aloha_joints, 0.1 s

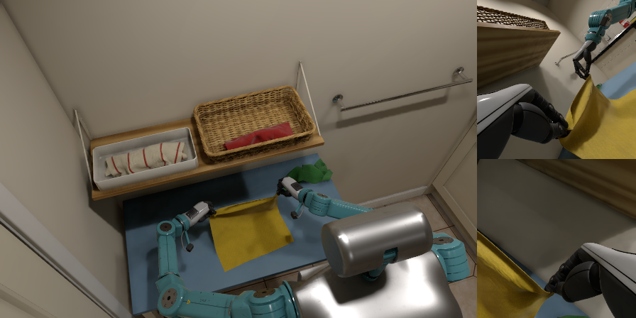R joints 44 17 -62 95 -5 -53 68, 561 17 152, 38 30 -87, 89 13 43, 0, tips 9 52 121, 20 40 122, 3 57 129. L joints 40 52 -42 65 140 -54 -94, 547 299 150, 31 -51 -80, -41 69 -59, 0, tips 14 -45 124, 22 -50 126, 4 -46 125. Torso joints 353. Base. Camera -164 346 1386, 60 -14 -79, -27 -96 -3
[0.701, 0.900, -0.729, 1.138, 2.446, -0.945, -1.641, 0.00, 0.014, -0.045, 0.124, 0.022, -0.050, 0.126, 0.004, -0.046, 0.125, 0.767, 0.299, -1.083, 1.667, -0.093, -0.924, 1.185, 0.00, 0.009, 0.052, 0.121, 0.020, 0.040, 0.122, 0.003, 0.057, 0.129, 0.353, 0.000, 0.000, 0.000]

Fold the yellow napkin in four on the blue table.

[0.704, 0.900, -0.716, 1.118, 2.464, -1.006, -1.656, 0.00, 0.020, -0.080, 0.103, 0.017, -0.023, 0.111, 0.006, -0.034, 0.117, 0.774, 0.307, -1.086, 1.706, -0.065, -0.975, 1.165, 0.00, 0.020, 0.079, 0.104, 0.018, 0.024, 0.111, 0.005, 0.036, 0.117, 0.353, 0.000, 0.000, 0.000]
